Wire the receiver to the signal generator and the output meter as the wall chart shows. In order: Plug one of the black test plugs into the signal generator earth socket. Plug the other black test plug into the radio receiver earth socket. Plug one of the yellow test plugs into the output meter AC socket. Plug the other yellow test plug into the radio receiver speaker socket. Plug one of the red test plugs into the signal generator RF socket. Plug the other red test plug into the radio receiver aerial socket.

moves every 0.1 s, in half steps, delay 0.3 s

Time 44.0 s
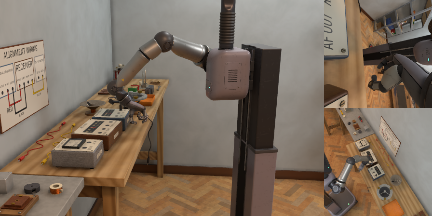C515 R475625641515594471589500545013t514521591i514557592m506536562r491534555e502533647

hold
hold
hold
hold
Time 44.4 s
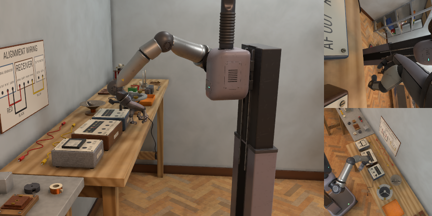C515 R475625641515594471589500545013t514521591i514557592m506536562r491534555e502533647

hold
hold
hold
hold
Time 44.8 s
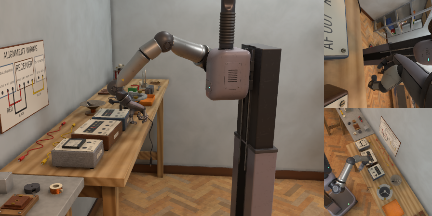C515 R475625641515594471589500545013t514521591i514557592m506536562r491534555e502533647

hold
hold
hold
hold
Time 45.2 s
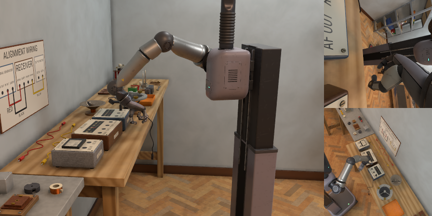C515 R475625641515594471589500545013t514521591i514557592m506536562r491534555e502533647

hold
hold
hold
hold
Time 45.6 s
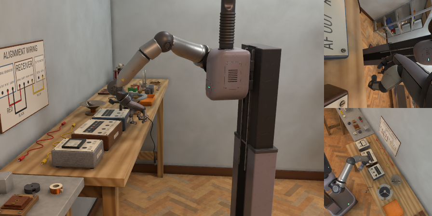C515 R475625641515594471589500545013t514521591i514557592m506536562r491534555e502533647

hold
hold
hold
hold
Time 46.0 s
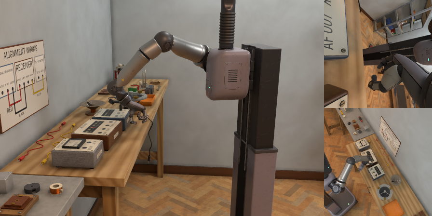C515 R475625641515594471589500545013t514521591i514557592m506536562r491534555e502533647

hold
hold
hold
hold
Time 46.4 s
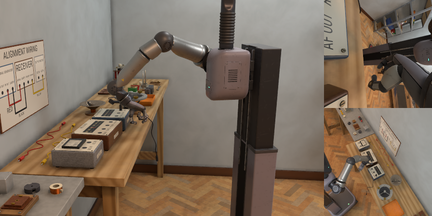C515 R475625641515594471589500545013t514521591i514557592m506536562r491534555e502533647

hold
hold
hold
hold
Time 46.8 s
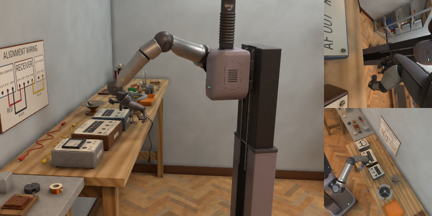C515 R475625641515594471589500545013t514521591i514557592m506536562r491534555e502533647

hold
hold
hold
hold
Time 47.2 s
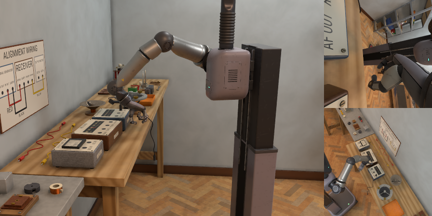C515 R475625641515594471589500545013t514521591i514557592m506536562r491534555e502533647

hold
hold
hold
hold
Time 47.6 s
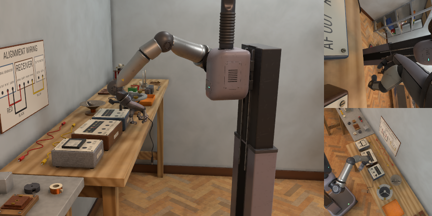C515 R475625641515594471589500545013t514521591i514557592m506536562r491534555e502533647

hold
hold
hold
hold
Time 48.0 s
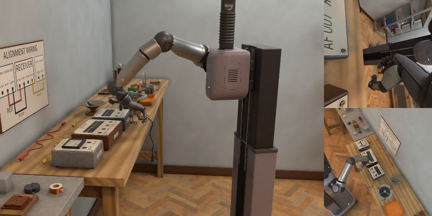C515 R475625641515594471589500545013t514521591i514557592m506536562r491534555e502533647

hold
hold
hold
hold
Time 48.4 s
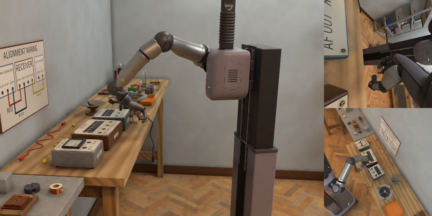C515 R475625641515594471589500545013t514521591i514557592m506536562r491534555e502533647

hold
hold
hold
hold
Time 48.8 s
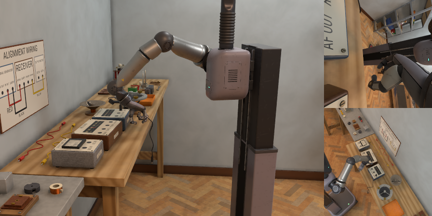C515 R475625641515594471589500545013t514521591i514557592m506536562r491534555e502533647

hold
hold
hold
hold
